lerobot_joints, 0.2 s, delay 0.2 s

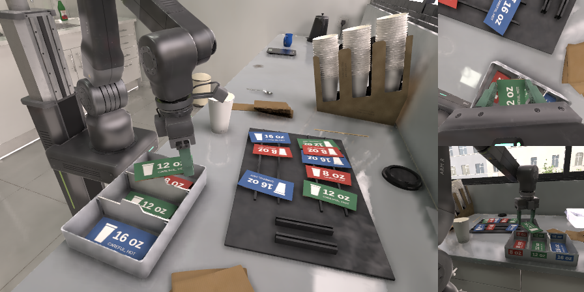R joints 24 23 92 6 61 123, 445 -223 119, 11 6 -99, 49 -87 0, 62. Torso joints 450. Base. Camera 630 -626 448, -22 80 -55, 96 29 4
{"j1.pos": 24.5, "j2.pos": 23.3, "j3.pos": 91.7, "j4.pos": 6.4, "j5.pos": 61.0, "j6.pos": 123.5, "grip.pos": 56, "t1.pos": 450.4, "forward.pos": 0.0, "left.pos": 0.0, "turn_left.pos": 0.0}

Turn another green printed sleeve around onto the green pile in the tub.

{"j1.pos": 32.1, "j2.pos": 24.8, "j3.pos": 92.5, "j4.pos": 4.5, "j5.pos": 55.8, "j6.pos": 148.5, "grip.pos": 54, "t1.pos": 450.3, "forward.pos": 0.0, "left.pos": -0.2, "turn_left.pos": 0.0}
